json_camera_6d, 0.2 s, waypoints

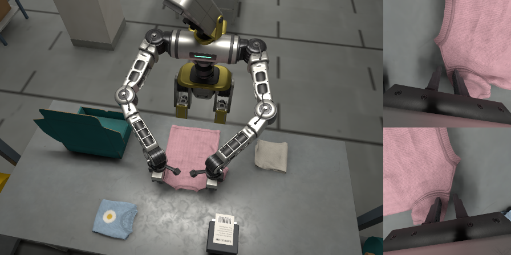R -139 234 1252, 0 57 82, -15 81 -56, 28. L 90 262 1234, -1 57 82, 15 -81 57, 28. Base. Camera 1207, 0 -54 -84
{"right": {"position": [-0.139, 0.234, 1.252], "rotation": [0.989, 0.126, -0.083, -0.151, 0.813, -0.563], "gripper": 0.028}, "left": {"position": [0.090, 0.262, 1.234], "rotation": [-0.989, -0.127, 0.081, 0.151, -0.810, 0.567], "gripper": 0.028}, "base": [0.000, 0.000, 0.000]}

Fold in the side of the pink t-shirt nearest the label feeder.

{"right": {"position": [-0.142, 0.244, 1.244], "rotation": [0.989, 0.127, -0.080, -0.148, 0.746, -0.649], "gripper": 0.028}, "left": {"position": [0.088, 0.274, 1.227], "rotation": [-0.989, -0.126, 0.080, 0.148, -0.750, 0.645], "gripper": 0.028}, "base": [0.000, 0.000, 0.000]}
